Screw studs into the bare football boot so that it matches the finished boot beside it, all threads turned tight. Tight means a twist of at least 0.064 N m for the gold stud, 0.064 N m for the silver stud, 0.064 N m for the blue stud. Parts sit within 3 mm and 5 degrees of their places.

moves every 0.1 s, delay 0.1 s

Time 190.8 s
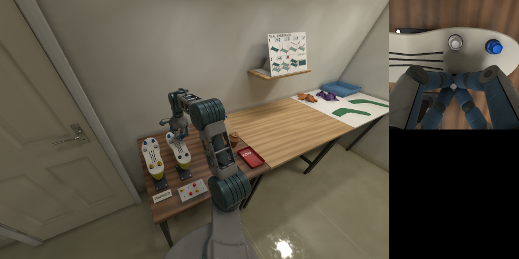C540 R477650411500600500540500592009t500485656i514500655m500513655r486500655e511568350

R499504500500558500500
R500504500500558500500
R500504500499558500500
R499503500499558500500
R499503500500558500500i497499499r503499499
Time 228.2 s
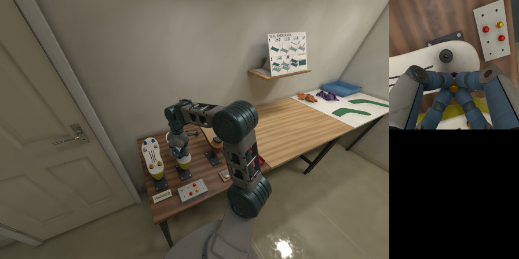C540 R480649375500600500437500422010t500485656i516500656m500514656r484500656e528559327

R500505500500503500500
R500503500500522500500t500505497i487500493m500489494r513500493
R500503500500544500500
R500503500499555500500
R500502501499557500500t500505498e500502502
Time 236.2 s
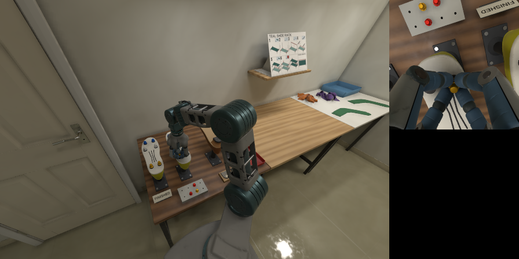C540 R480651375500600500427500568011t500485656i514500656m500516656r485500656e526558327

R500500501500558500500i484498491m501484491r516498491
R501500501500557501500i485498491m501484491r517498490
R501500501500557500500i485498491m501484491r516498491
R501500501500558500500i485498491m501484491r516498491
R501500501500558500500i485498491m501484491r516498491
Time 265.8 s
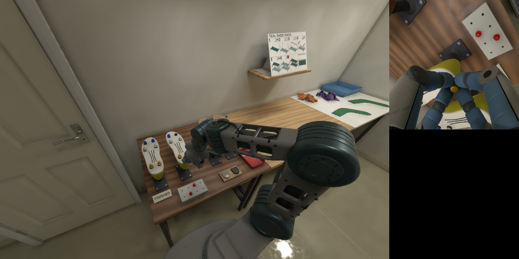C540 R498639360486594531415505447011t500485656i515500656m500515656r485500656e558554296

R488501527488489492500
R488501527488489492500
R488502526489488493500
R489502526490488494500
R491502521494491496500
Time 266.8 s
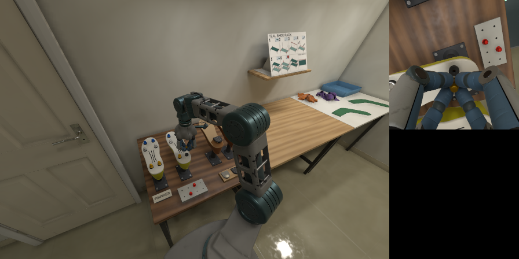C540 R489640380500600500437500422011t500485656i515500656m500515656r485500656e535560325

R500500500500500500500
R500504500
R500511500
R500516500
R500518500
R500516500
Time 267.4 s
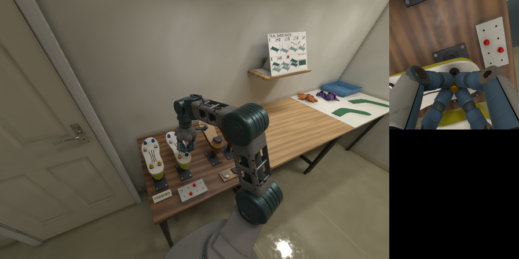C540 R489644380500600500437500422011t500485656i515500656m500515656r485500656e534561326

R500511500
R500507500
R500506500
R500504500500512500500
R500503500500534500500t500505497i487499493m500486492r512499494
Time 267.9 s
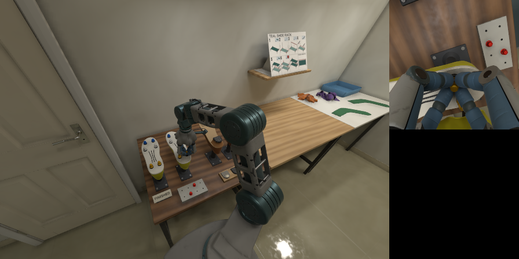C540 R489650380500600500437500422010t500486656i515500656m500515656r485500656e533561327

R500503500500551500500i487499493r512499494e500502500
R500503501499558500500t500505498i487499493r512499494
R500503501499559500500i487499493m500487493r511499494
R500502501499559500500
R500502501500559500500
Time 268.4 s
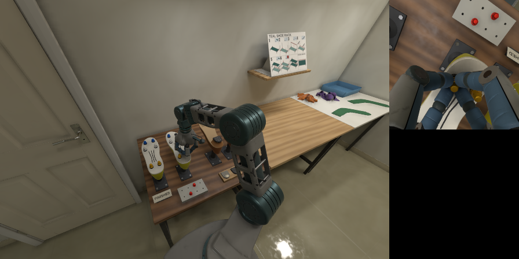C540 R489650380500600500400500493010t500485656i515500656m500515656r485500656e533562328

R500503501500558500500
R500503501500558500500e501502500
R500502501500559500500
R500502501500559500500
R500503501500559500500i487499493m501487493r511499494
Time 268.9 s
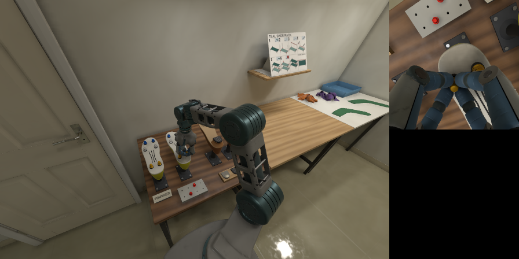C540 R489650380500600500444500583010t500485656i515500656m500515656r485500656e533562328

R500502501500559501500i487499493m501487493r511499494
R500502501500559501500t500506497i487499493m501487493r511499494
R500503501500558500500i487499493m501487493r511499494
R500503501500558500500i487499493m501487493r511499494
R501502501500559500500i487499493m501487493r512499494e501502500
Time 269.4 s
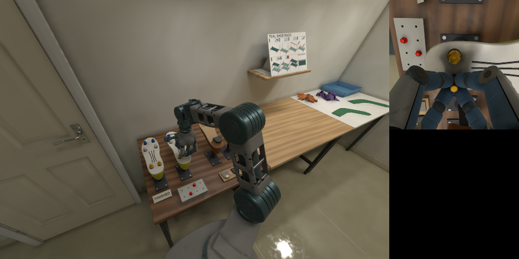C540 R489650380500600500543500590010t500486656i515500656m500515656r485500656e532561328

R501502501500559500500i487499493m501487493r512499494
R501502501500559500500i487499493m501487493r512499494
R500502501500559500500i487499493m501487493r511499494
R500502501500559500500i487499493m501487493r512499494
R501502501500558500500i487499493m501486493r512499495
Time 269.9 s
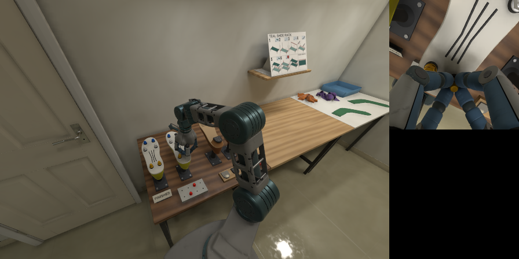C540 R489650380500600500600500509010t500486656i515500656m500515656r485500656e532560328

R501501501500549500500i487499494m501486493r512498495
R500499501500533500500i487498493m501486493r512498494
R500498501500517500500i487498493m501486493r512498494
Ri487498493m501486493r512498494
Ri487498493r512498494
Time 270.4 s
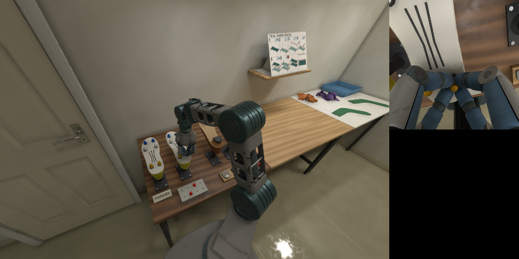C540 R489650380500600500581500441010t500486656i514500656m500515657r485500656e532559327

Ri487498493m501486492r512498494
Rt500505498i487498493m501486492r512498494
Rt500504498i490499495m501489494r509499495
R500499501500502500500t500501499i497500498m500496498r503500498
Rt500499500i501500500m500501500r499500500
R500497500t500497500i503500500m500503500r497500500
R500496500500495500500t500496500i504500500m500503500r497500500
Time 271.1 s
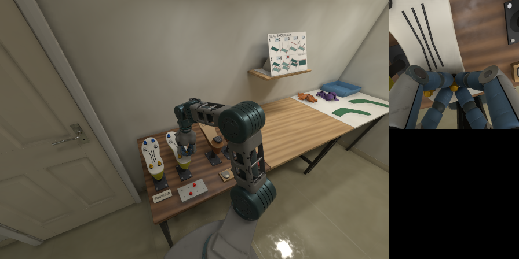C540 R489649380500600500579500439013t500484656i516500657m500517657r483500657e532559327

R500497500500476500500t500498500i503500500e503502499
R500499500500455500500t500497500i503500500m500504500r497500500
R501500500500444500500t500497501i503500500
R500500500501442500500i503500501r497500501
R500500500501443500500
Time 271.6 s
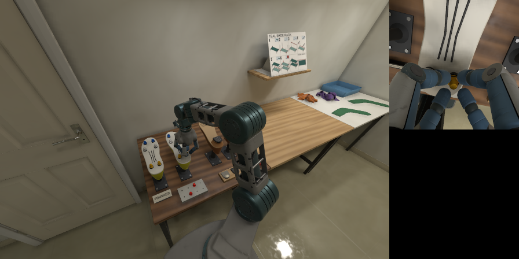C540 R489649380500600500600500499022t500480656i520500656m500521657r480500657e533560327

R500500500500443500500t500499501m500501501
R500500500500442500500
R500500501500442500500e501503501
R500500500500443500500
R500500500500443500500
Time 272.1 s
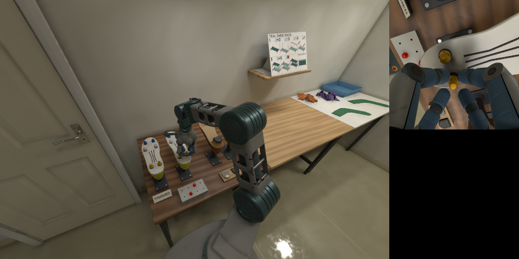C540 R489649380500600500552500585025t500478657i522500657m500522658r478500657e533560327

R500500500500442500500
R500500500500442500500
R500500500500442500500
R500500500500442499500
R500500500500443499500e501503499
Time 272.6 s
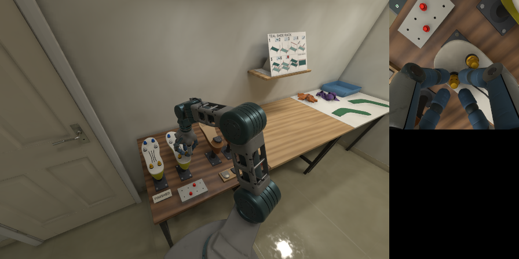C540 R489649380499600500453500588025t500478657i522500657m500522658r478500657e533560327

R500500500500443500500
R500500500500442500500
R499500500500442500500
R499500500500442500500
R501500500500443500500
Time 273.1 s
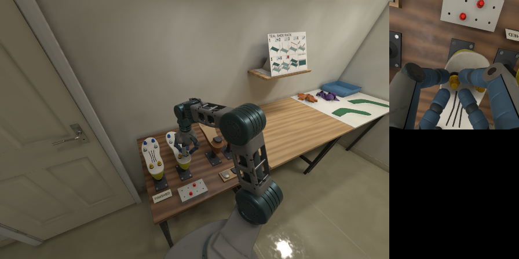C540 R489649380500600500400500505025t500478657i522500657m500522658r478500657e533561327

R501501500501443500500
R500502500501442500500t500501500i499500500m500498500r501500500e501503499
R500502499500442500500t500504498i494500497m500493497r506500497
R500502499500443500500t500501500i499500500m500499500r501500500
R500502500500443500500
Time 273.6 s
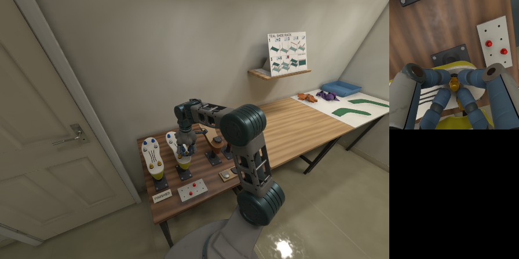C540 R489649380500600500445500417019t500480657i519500656m500519657r481500656e533562327

R500502500500442500500m500502501
R500502500500442500500
R500502500500446500500t500505500i496500500m500495500r504500500
R500501500501464500500
R500500500501484500500t500505500i496500500m500495500r505500500
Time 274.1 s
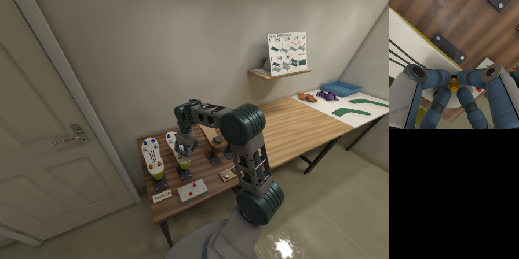C540 R489650380500600500539500408017t500482658i519500657m500518658r481500657e533562328

R500499500500495500500t500505500i496500500m500495500r505500500
R500500500500502500500t500501500i496500501m500500499r499500500
R500500500500522500500t500502499i499500500m500497499r502500499e501504500
R500500500500543500500t500506497i493500496m500490495r509500495
R500500500500555500500t500510495i487500492m500484492r515500493
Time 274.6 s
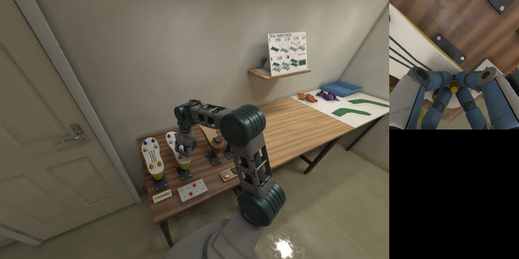C540 R489650380500600500527500404013t500484658i516500658m500517658r483500658e533562327

R500500500500557500500t500513493i483500490m500480489r519500490
R500500500500557500500
R500500500500558500500r517500491
R500499500500558500500
R500499501500557500500
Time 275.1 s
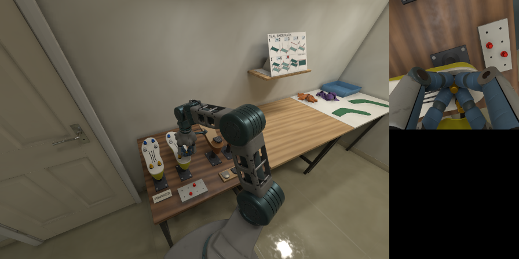C540 R489651380500600500432500427010t500486657i514500657m500515658r485500657e533562327

R500499501500557500500
R500499501500558500500e501502500
R500500501500558500500
R500499501500557500500
R500500501500557500500
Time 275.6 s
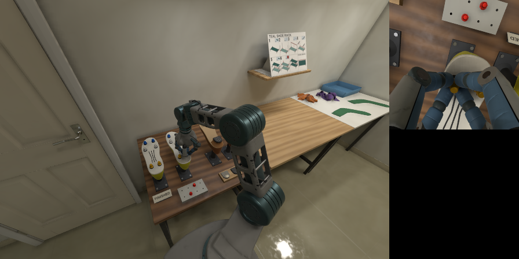C540 R489651380500600500402500520010t500486657i514500657m500515658r485500657e533562328

R500499501500558500500
R500499501500558500500
R500500502500557500500
R500499501501557500500e501502499
R501499501501558500500
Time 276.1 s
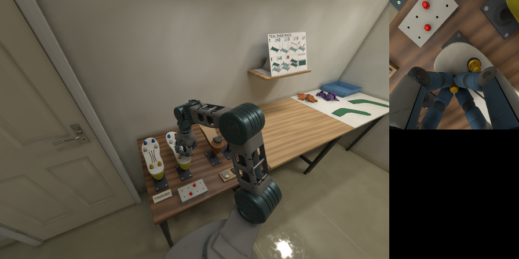C540 R489651380500600500467500594010t500486657i514500657m500515658r485500657e532561328

R501499501500558501500
R501500501500557501500
R501499501500557500500
R501499501500558500500
R501500501500558500500
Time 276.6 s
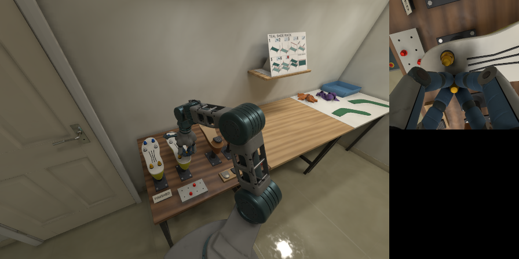C540 R489651380500600500564500577010t500486657i514500657m500515658r485500657e533561328

R501499501500558500500
R501499501500557500500
R501500500500557500500e502502499
R501500500500558500500
R501499500500554500500t500509495i488501493m500485492r512501493
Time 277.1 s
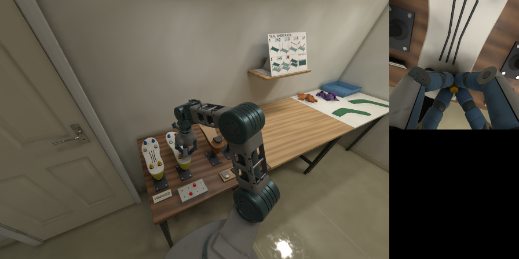C540 R489651380500600500599500485010t500486657i514500657m500515658r485500657e532560328

R501500500500536500500t500503499i496500498m500495498r504500498
R501499500500516500500t500499500i501500500m500501500r499500500
Rt500497500i503500500m500503500r497500500
R500500500t500496500i504500500m500504500r496500500
hold
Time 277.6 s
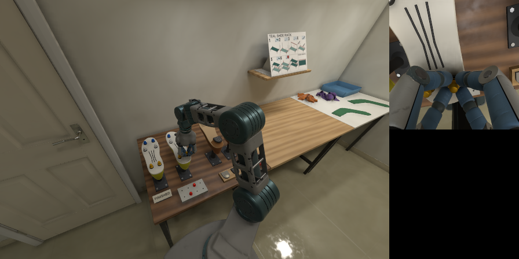C540 R489651380500600500583500444015t500483658i516500657m500517658r482500658e532560328

Rt500498500m500503500
Ri502500500
R500500500500487500500t500499500
R500499500500465500500
R500498500500449500500
R500497500500444500500
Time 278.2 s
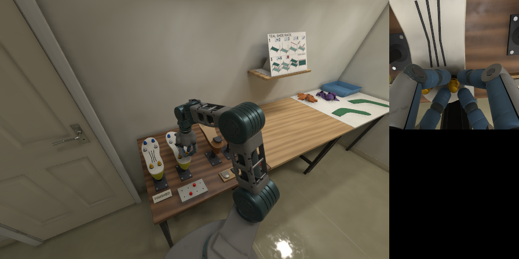C540 R489651380500600500593500464022t500480658i520500657m500521658r480500657e532560328

R500498500500443500500
R500498500500442500500
R500498500500442500500
R500499500500442500500e503502498
R500500500500442500500
